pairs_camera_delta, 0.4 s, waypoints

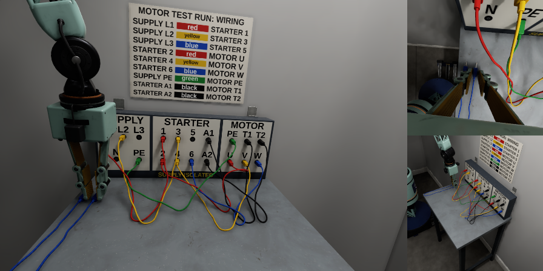R -300 148 558, -10 92 37, 99 7 8, 22. Base. Camera 337, 7 -97 -24

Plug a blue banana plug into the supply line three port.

position x=-1 y=+11 z=+3 rotation rx=+0.4 ry=+0.2 rz=-0.9 | base forward=+0 left=+0 turn_left=+0.0
